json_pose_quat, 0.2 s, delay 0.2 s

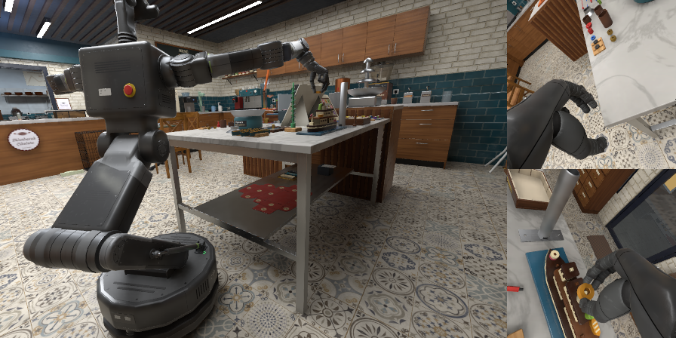R 441 -753 1010, 1 1 -100, 17 -99 0, 19, tips 15 28 124, 24 63 125, 6 62 125, -10 43 56, -22 41 51. L 460 229 953, 0 0 -100, -94 34 0, 48, tips 15 -15 125, 24 -78 126, 6 -78 126, -9 -40 66, -21 -39 59. Base. Camera -793 -624 934, 95 18 -27, 17 -98 -4
{"right": {"position": [0.441, -0.753, 1.010], "rotation": [0.002, -0.996, -0.084, -0.006], "gripper": 0.019, "thumb": [0.015, 0.028, 0.124], "index": [0.024, 0.063, 0.125], "middle": [0.006, 0.062, 0.125], "ring": [-0.010, 0.043, 0.056], "little": [-0.022, 0.041, 0.051]}, "left": {"position": [0.460, 0.229, 0.953], "rotation": [0.002, -0.574, 0.819, -0.001], "gripper": 0.048, "thumb": [0.015, -0.015, 0.125], "index": [0.024, -0.078, 0.126], "middle": [0.006, -0.078, 0.126], "ring": [-0.009, -0.040, 0.066], "little": [-0.021, -0.039, 0.059]}, "base": [0.000, 0.000, 0.000]}

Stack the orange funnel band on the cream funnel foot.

{"right": {"position": [0.411, -0.780, 0.973], "rotation": [0.001, -1.000, 0.002, -0.004], "gripper": 0.004, "thumb": [0.016, 0.036, 0.122], "index": [0.023, 0.057, 0.123], "middle": [0.006, 0.060, 0.124], "ring": [-0.011, 0.043, 0.056], "little": [-0.021, 0.041, 0.052]}}
